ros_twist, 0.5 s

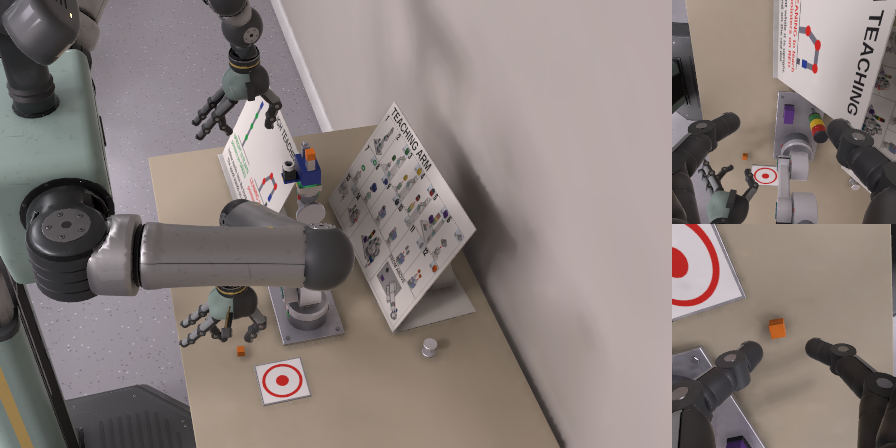R 314 -72 66, -1 0 -100, -97 25 1, 31, tips 0 -25 145, 23 98 133, 0 24 147, -23 100 131. L 421 250 323, 1 0 -100, 100 -2 1, 65, tips 0 42 145, 23 -102 129, 0 -41 147, -23 -102 129. Base. Camera 171 -1122 1432, 22 67 -71, 96 -28 3

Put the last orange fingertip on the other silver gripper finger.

right_twist: {linear: {x: 0.014, y: 0.006, z: -0.071}, angular: {x: -0.01, y: -0.01, z: 0.19}}
right_gripper: {position: 0.032}
right_thumb: {thumb_x: 0.000, thumb_y: 0.000, thumb_z: 0.000}
right_index: {index_x: 0.000, index_y: 0.000, index_z: 0.000}
right_middle: {middle_x: 0.000, middle_y: 0.000, middle_z: 0.000}
right_ring: {ring_x: 0.000, ring_y: 0.000, ring_z: 0.000}
left_twist: {linear: {x: 0.000, y: 0.000, z: 0.000}, angular: {x: 0.00, y: 0.00, z: 0.00}}
left_gripper: {position: 0.066}
left_thumb: {thumb_x: 0.000, thumb_y: 0.000, thumb_z: 0.000}
left_index: {index_x: 0.000, index_y: 0.000, index_z: 0.000}
left_middle: {middle_x: 0.000, middle_y: 0.000, middle_z: 0.000}
left_ring: {ring_x: 0.000, ring_y: 0.000, ring_z: 0.000}
cmd_vel: {linear: {x: 0.000, y: 0.000}, angular: {z: 0.000}}
